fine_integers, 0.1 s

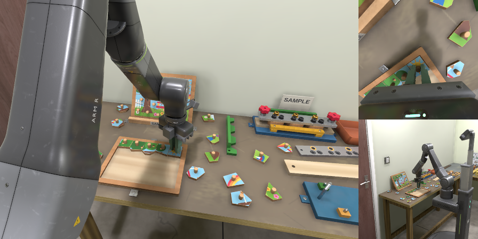R 522 -101 831, 0 0 -100, -51 -86 0, 12. Base. Camera 27 -186 1331, 79 12 -60, 16 -99 2
52204,-10141,83135,30278,-8289,42,1244,0,0,0

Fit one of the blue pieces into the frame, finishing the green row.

52203,-10222,83069,30270,-8292,71,2278,-11,-23,0
